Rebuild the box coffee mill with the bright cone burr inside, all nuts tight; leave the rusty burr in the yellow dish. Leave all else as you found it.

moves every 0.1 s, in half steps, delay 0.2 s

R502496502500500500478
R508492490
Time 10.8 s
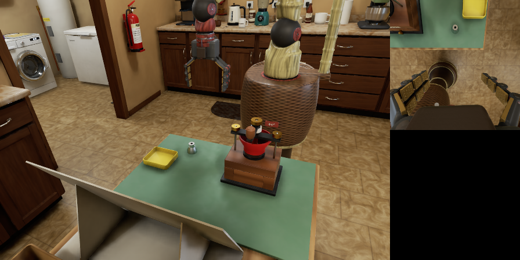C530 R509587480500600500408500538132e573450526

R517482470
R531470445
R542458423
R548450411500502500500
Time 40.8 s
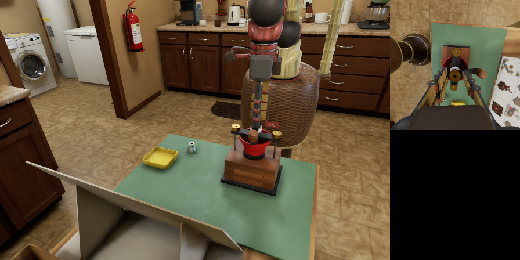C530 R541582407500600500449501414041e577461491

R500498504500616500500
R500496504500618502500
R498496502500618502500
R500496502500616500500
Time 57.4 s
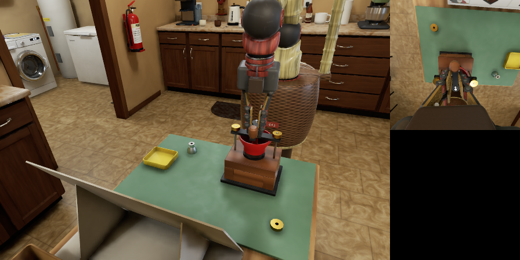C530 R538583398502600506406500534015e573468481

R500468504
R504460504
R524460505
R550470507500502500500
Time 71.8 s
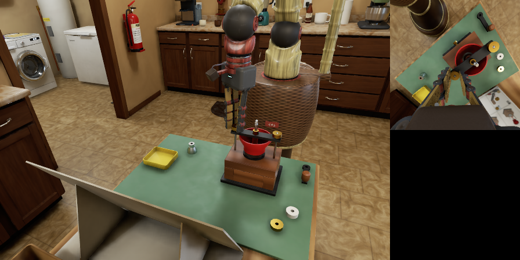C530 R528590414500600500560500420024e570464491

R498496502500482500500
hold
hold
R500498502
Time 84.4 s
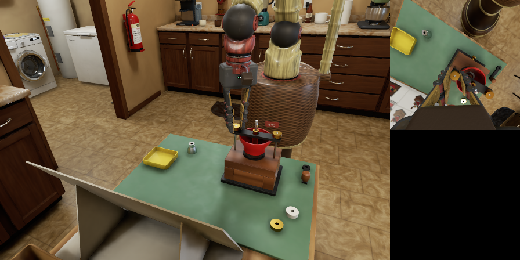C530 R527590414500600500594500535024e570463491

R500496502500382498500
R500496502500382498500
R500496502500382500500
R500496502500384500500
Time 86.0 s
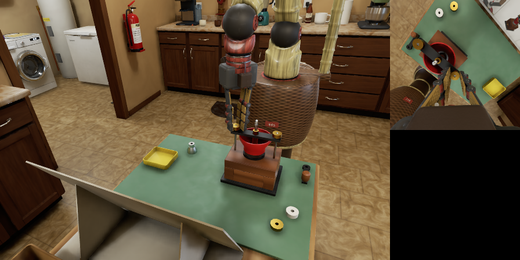C530 R527590414500600500421500439024e570463491

R500496504500384500500
R500496504500384500500
R500496504500382500500
R500496504502386500500
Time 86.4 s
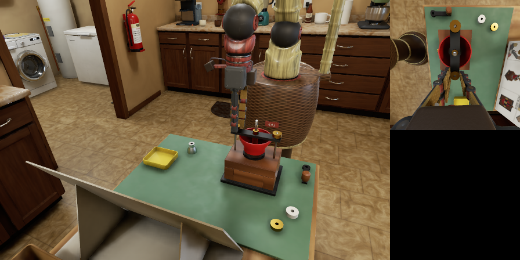C530 R527590414500600500492500400024e570463491

R500496504502398500500
R500496502500416500510
R500496502500440500500
R498496502500462500500
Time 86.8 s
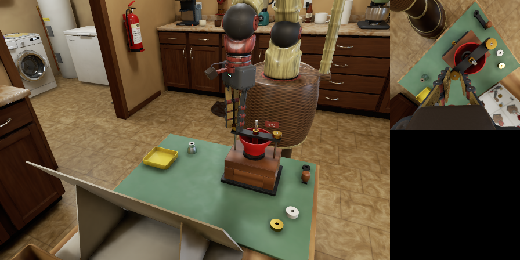C530 R527589414500600500555500416024e570463491

R498496502500482500500
R500496502500494500500
hold
hold
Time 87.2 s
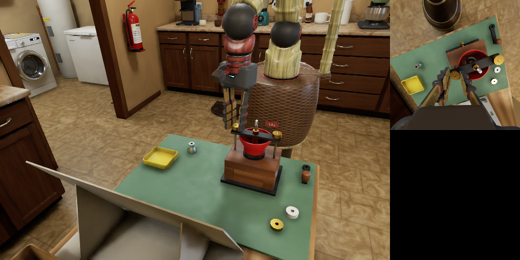C530 R527589414500600500573500432033e570463491

hold
hold
R500496504500546500500
R500496504500592500500
R500496502500616500500
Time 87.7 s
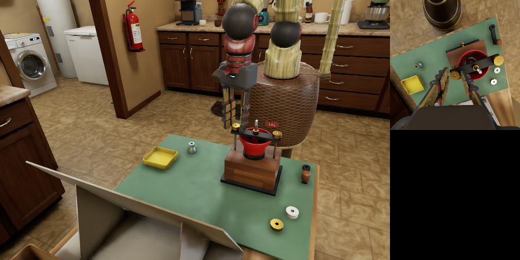C530 R527589414500600500566500425034e570463491

R500498502500618500500
R500498502500618500500
R500498502500616500500
R500496502500616500500
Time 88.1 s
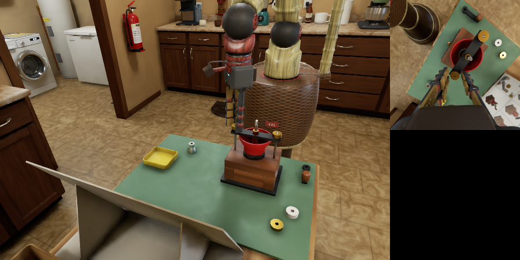C530 R527589414501600500488500401034e570463491

R500496502500616500500
R500496504500616500500
R500496504500618500500
R500498502502618500500
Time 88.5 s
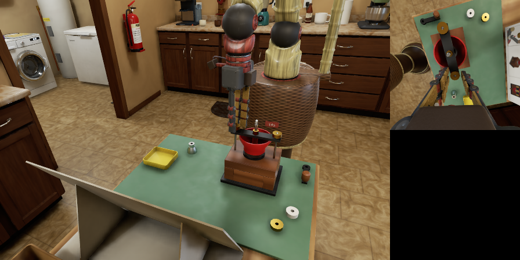C530 R527589414501600500425500433034e570463491

R500498502502616500500
R500498502500616500500
R500496502500616502500
R500496504500618502500
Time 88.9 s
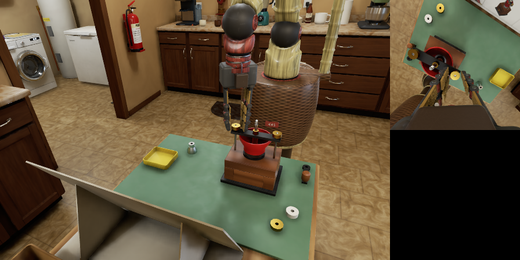C530 R527590414501600500402501521034e570464491

R500496502500618500500
R500496502500616500500
R500496502500616500500
R500498502500616500500
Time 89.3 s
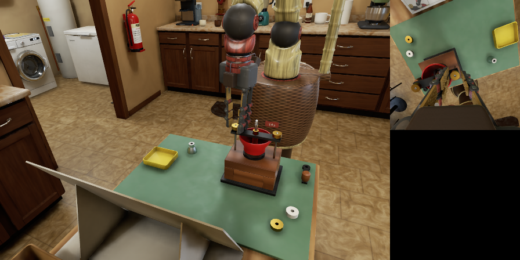C530 R527589414500600500442500581034e570464491

R500498502498618500500
R500496504500618500500
R500496504500616500500
R500496502500616502500
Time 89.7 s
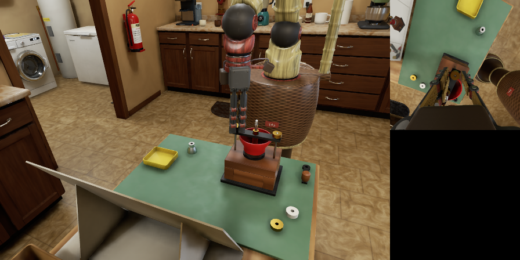C530 R527589414501600500521500598034e570464491

R502498502500616502500
R502496502500618500500
R500496502500614500500
R498496502500602500500
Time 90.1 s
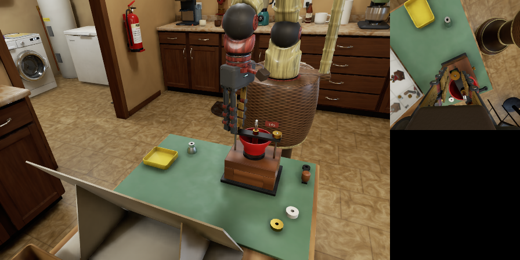C530 R528589414500600500591500541034e570464491

R500498502500584500486
R500498504500560500500
R500498504500538502500
R500496504500518502500
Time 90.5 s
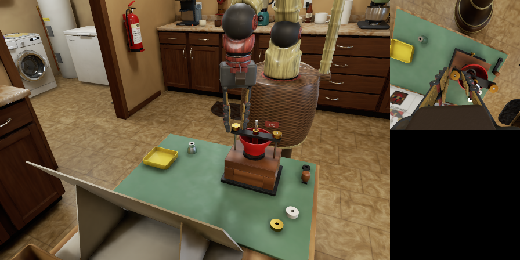C530 R527589414501600500599499485034e570464491

hold
hold
R498496502498500500500
R498496502498500500494
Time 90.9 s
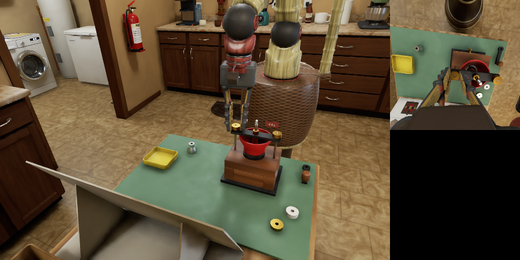C530 R528589414500600501596500473024e570464491

Re492500486
hold
hold
R498496502500454500500
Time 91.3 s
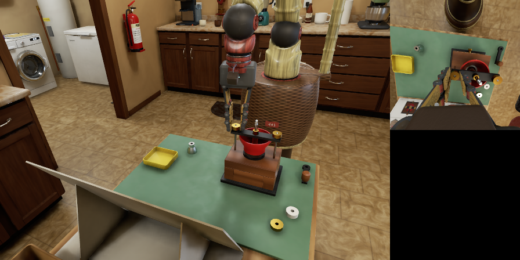C530 R528589414500600500596500473024e570463491

R498496502500406500500
R498496502500384500500
R498496502500382500500
R500496502500382500500
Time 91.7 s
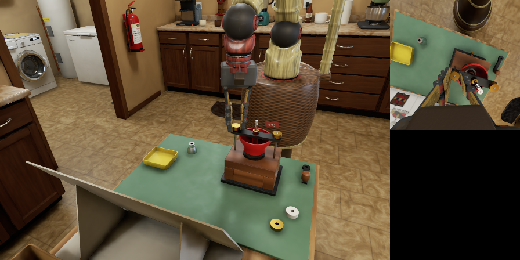C530 R527589414500600500597500524024e570463491

R500496502500382500500
R500496502500382498500
R500496502500384498500
R500496502500384500500
